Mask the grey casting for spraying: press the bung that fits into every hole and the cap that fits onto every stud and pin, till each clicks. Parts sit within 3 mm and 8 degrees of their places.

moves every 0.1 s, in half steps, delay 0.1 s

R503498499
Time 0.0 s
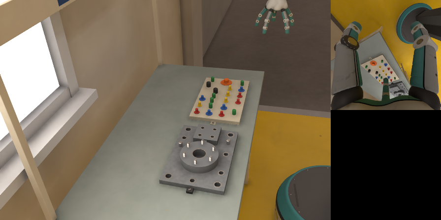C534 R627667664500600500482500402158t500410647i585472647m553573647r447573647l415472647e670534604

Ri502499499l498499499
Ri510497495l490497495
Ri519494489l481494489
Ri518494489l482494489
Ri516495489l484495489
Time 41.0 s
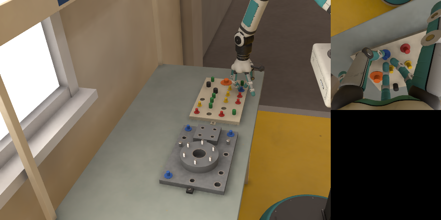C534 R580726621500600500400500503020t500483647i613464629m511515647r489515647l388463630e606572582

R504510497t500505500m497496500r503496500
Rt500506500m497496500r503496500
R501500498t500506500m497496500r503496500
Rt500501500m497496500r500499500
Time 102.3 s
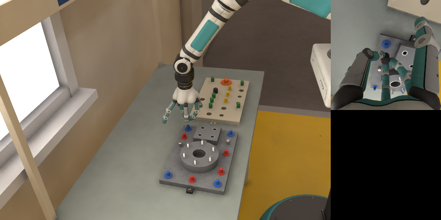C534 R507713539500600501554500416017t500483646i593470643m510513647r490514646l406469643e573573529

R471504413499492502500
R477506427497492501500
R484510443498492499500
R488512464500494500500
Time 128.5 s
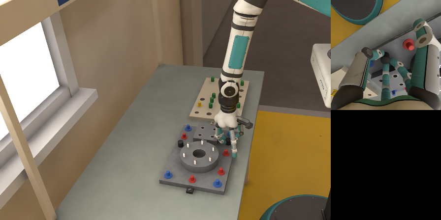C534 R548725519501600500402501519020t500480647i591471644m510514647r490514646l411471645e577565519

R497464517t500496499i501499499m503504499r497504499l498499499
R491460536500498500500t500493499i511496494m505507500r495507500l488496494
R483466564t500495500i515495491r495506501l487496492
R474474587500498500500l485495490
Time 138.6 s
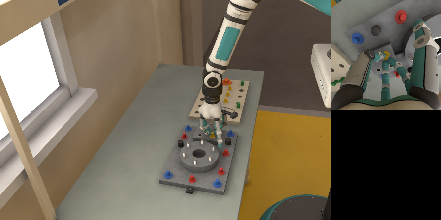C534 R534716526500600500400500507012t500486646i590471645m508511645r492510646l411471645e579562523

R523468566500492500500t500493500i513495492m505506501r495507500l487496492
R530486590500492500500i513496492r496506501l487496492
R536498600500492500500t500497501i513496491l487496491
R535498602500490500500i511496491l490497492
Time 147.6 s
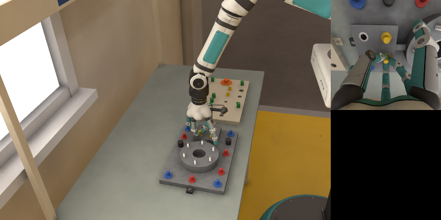C534 R521721529500600500405500467007t500489645i589471645m507509646r493510645l410471645e573571524

R503492502
hold
Rt500519487r510485489l501500500
hold
Rt500515491m491488492r508488492
R503496502t500505497m497496497r503496497l499500500
R503498502t500499500m500501500r500501500
hold
R502494501t500499500m500500499
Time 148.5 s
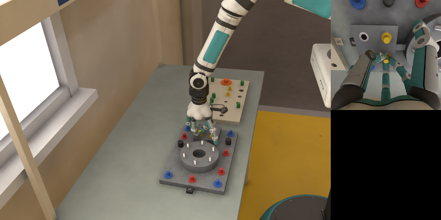C534 R521721529500600500406500467010t500488646i589471645m508511646r492511646l410471645e573571524

R502486501m500500499r500500499
R503474502t500497499m502502499r498502499
R508460511500498500500t500492500i508497496m505506500r495506500l493497496
R514452524i515495491m505507500l487496492
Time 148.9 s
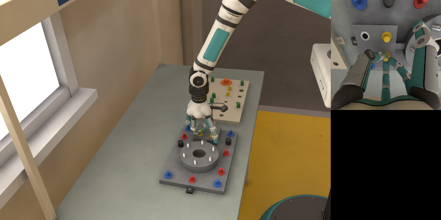C534 R521717529500600500406500467014t500486645i589471645m509512646r491513645l410471645e576567525

R526460551500498500500t500494501i515495491m503505501l482494488
R539478577500498500500i513496491
R545492592500496500500i510497492l490497492
R547498593i507497493l494498495
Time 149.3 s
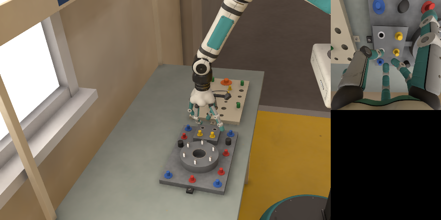C534 R527710542500600500406500465028t500478646i606466635m513518646r487518646l393465634e581561533

R548498591500498500500i505498495
R548498591500496500500
R547498593l499500499
R547498593501498498500
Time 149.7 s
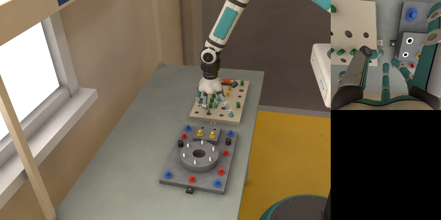C534 R537710562499600499407499463028t500478646i612463630m513518647r487518646l388464630e586559545

R548500591501496498500
R548500591
R548498591502498501500
R546498590502498501500
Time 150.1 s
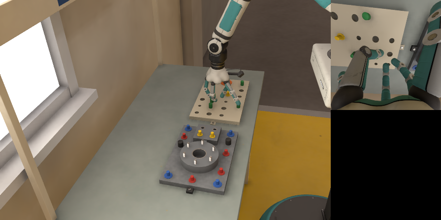C534 R547710582500600499408500461028t500478646i612463629m513518647r487518646l387464629e592560556

R546498590501496498500
R546500590501496498500
R543504586
R539512574502498501500
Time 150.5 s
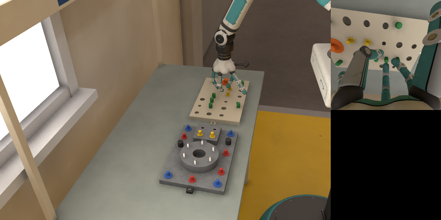C534 R557711602500600499409500458028t500478646i612463629m513518647r487518646l387464629e598562567

R526528551
R517538528
R509534509501498498500
R503522502
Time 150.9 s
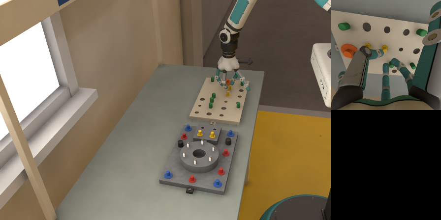C534 R562717612500600499410500457028t500478646i612463629m513518647r487518646l387464629e599568573

R501510498
hold
R501498498
hold
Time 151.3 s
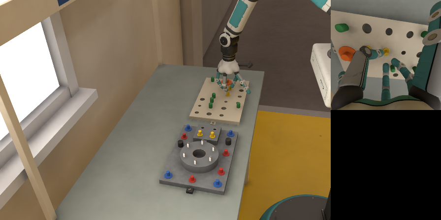C534 R562720612500600500410500457028t500478646i612463629m513518647r487518646l387464629e598570574

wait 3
R500498496
hold
hold
R503498499
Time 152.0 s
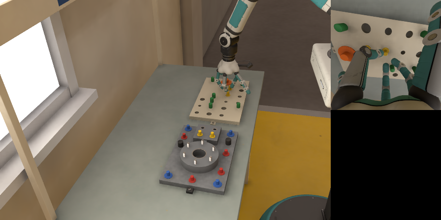C534 R562720611500600500410500457028t500478646i612463629m513518647r487518646l387464629e598570573

hold
R503506499t500503500m498497500r501498500
R503520499t500505500m497496500r502497500
R503528499m497496500r502497500
R501528498t500505500m497496500r503496500
R501520498t500505500m497496500
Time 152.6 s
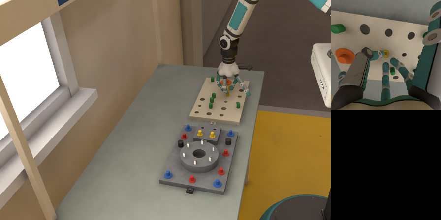C534 R562724612500600500410500457020t500483646i612463629m511514647r489515646l387464629e596574575

R501512498m497496500r503496500
R503506499t500505500m497495500r503496500
Rt500505500m497495500r503496500
Rt500502500m499499499r500499500
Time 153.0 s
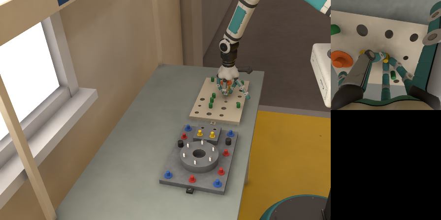C534 R562727612500600500410500457011t500488647i612463629m508511648r492512647l387464629e596575576

Rt500503498i499500501m497496497r502497498l501500501
R501500498t500506495i497501503m495494495r504495496l505501505
R501496498t500507495i494502505r504494496l506502505
R501492498t500508496i494502505m495493496r505494496l506502505
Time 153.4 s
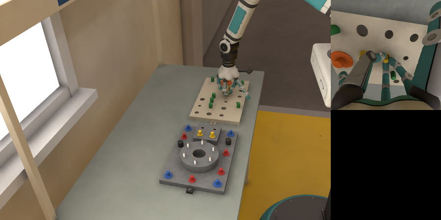C534 R562727611500600500410500457009t500489646i611464631m507510647r492511646l389464631e596575576

R501484498i494502505l506502505
R503476499i494502505l506502505
R499460493i494502504l506502504
R496442479500502500500i494502504l506502504
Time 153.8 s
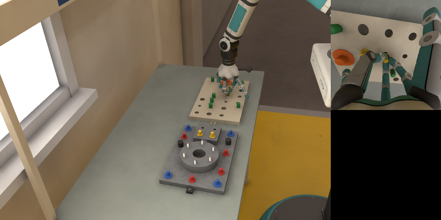C534 R562723611500600500410500457008t500489646i603466637m507509647r492511646l397467637e597571574

R488436456i494502504l506502504
R480444429500504500500i494502504l507502504
R470460410500504500500i493502504r504495497
R468478402500504500500i493502504
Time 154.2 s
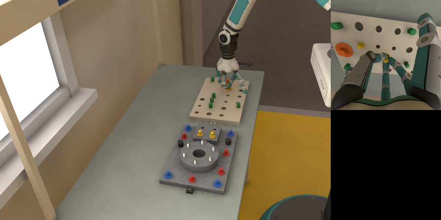C534 R558711600500600500409500459008t500489646i596468641m507509647r492511646l404469642e597560563

R469490400i495502503l504501502
R469494400499502502500i496502502m495494496l504501502
R469496400499504502500
R470500398498504499500
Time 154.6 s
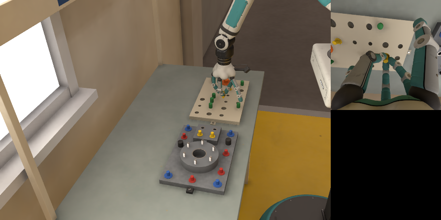C534 R551709578500600501408500461008t500489646i590471645m507510647r492511646l409470644e592556551

R467500399498504499500
R466498401
R470500403499502502500
R472504406499504502500
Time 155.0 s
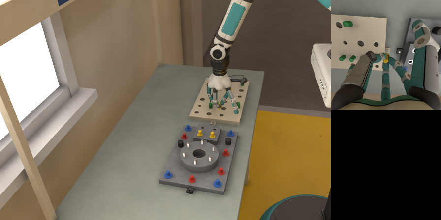C534 R543709556500600501407501464008t500489646i589471645m507510647r492511646l410471645e587556538

R477506418
R480508434497504501500
R487512454
R492514473
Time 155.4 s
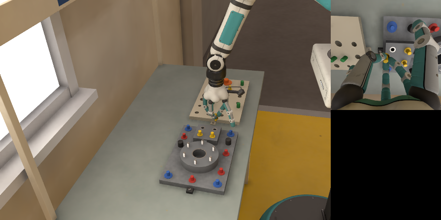C534 R538711539500600500406500467008t500489646i589471645m507510647r492511646l410471645e583558530

R498510487
hold
hold
hold
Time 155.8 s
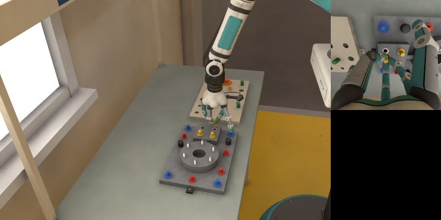C534 R537713536500600500406500466008t500489647i589471645m507510647r492511646l410471645e582559529

hold
hold
R503500504
hold
R503498504
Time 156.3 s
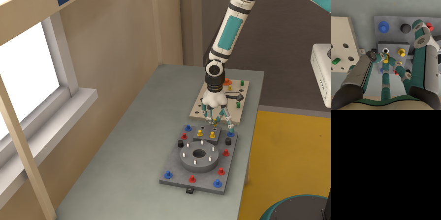C534 R537713537500600500406500466008t500489647i589471645m507510647r492511647l410471645e582559529

hold
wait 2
R502506501
R503514499501500498500
R503518499
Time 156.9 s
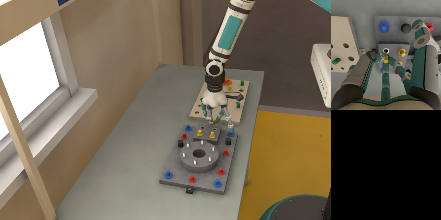C534 R537714537500600500406500466008t500489647i589471645m507510647r492511647l410471645e581560529

R502516501
R502512501
R503508502
R503506502
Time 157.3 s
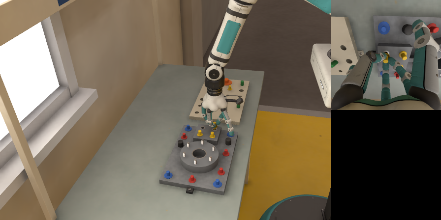C534 R537718537501600500406501467008t500489647i589471645m507510647r492511647l410471645e579563530

R502504501
hold
hold
hold
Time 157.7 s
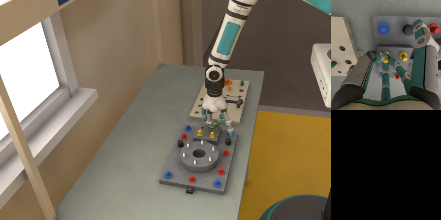C534 R537719537501600500406501466008t500489647i589471645m507510647r492511647l410471645e579563530

R503506502t500513492i503499499m492490493r507491494l498500499
R503512502t500519487m488485488r511486489
R503516502t500520486i501499499m487484487r512485488l499500499
R503516502i499500500l501500500
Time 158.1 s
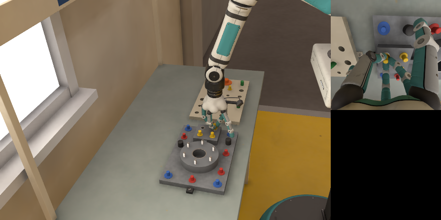C534 R537720537501600500406501466007t500490646i592470644m507509647r493511646l409471644e578564530

R504518500r511484488
R504522500i499501501
R503526502
R503522502
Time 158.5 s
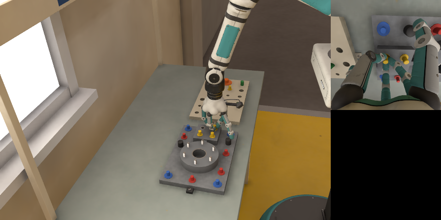C534 R537722536500600500406501466006t500490646i590471645m507509646r493510645l410471644e577566530

R503522502
hold
R503510502i499500500m489485489r511486490l501500501
R503500502
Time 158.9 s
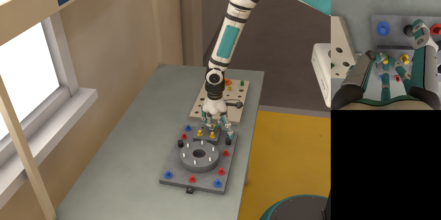C534 R537721536500600500406500466006t500489646i589471645m507508646r493510645l410471645e577566530

R503498502500500500500
R503494502
hold
hold
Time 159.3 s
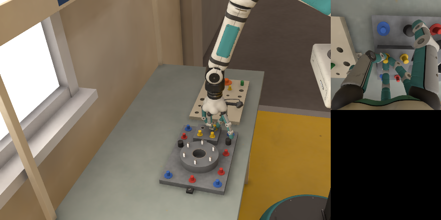C534 R537721536500600500406500467007t500489646i589471645m507509646r493510646l411471645e578565530

R503498502t500515491m491488491r508488492
Rt500505497m497496497r503496497
Rt500499500m500501500r500501500
R503496502r500501500
R503486502t500499500m500501500
R504474505m500500499r500500499
R508460518500502500500t500497499m502502499r498502499
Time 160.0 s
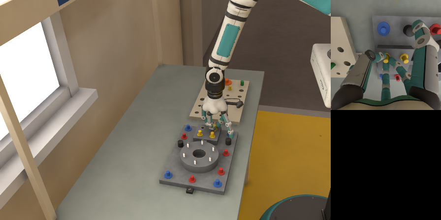C534 R537718537500600500406500467012t500487646i589471645m508511647r492512647l411471645e579563530

R513452537500504500500t500493500i508497496m505506499r495505500l492498496
R524462568500506500500t500492500i513496492m505507500r495506500l487496492
R531480593500506500500i516495490r497504501l486495491
R534492606500506500500i513496491l487496491
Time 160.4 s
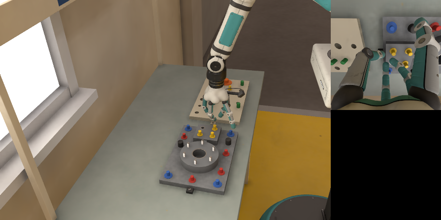C534 R541711547500600500405500470024t500480646i597469641m512516646r488516646l402468641e586557537

R536496607500508500500t500498500i510497493l489496491
R537498606500508500500i507497494l491497493
R537498606500506500500i506498495
R537498606502506501500l497499497
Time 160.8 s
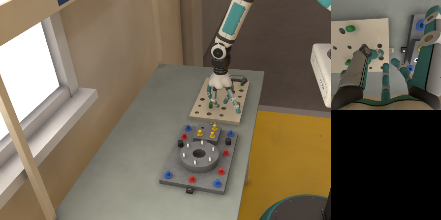C534 R548710571500600499403500475028t500478646i609465632m513518646r487518647l389464631e591557551

R537500606503506499500
R535500605501506498500
R535498605500506500500l496499496
R535498605502508501500l496499496
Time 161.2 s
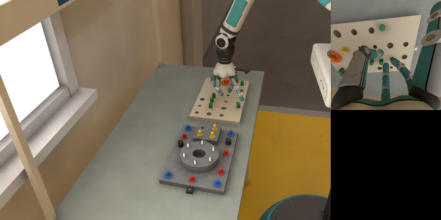C534 R556710594500600499402500479028t500478646i613464629m513518646r487518647l391464633e597560563

R536500603503508499500
R536504600503506499500l496499496
R533512592500506500500l496499496
R524526571500506500500
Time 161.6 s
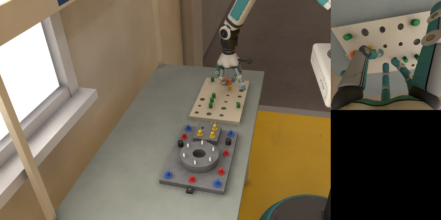C534 R563711616500600500401500484028t500478646i613464629m513518646r487518647l390464632e602566574

R517536548
R510534524503502499500
R505524507
R501512498
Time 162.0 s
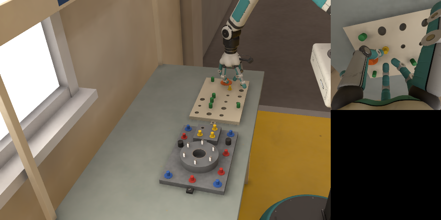C534 R567719626500600500401500487028t500478646i613464629m513518646r487518647l390464631e602573580

hold
hold
hold
hold
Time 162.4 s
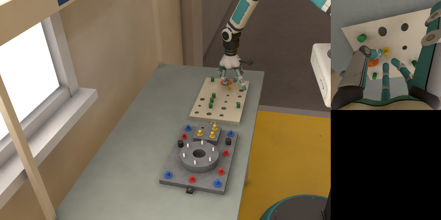C534 R566720626500600500401500487028t500478646i613464629m513518646r487518647l390464631e602573580

hold
R500498496
hold
R502498497
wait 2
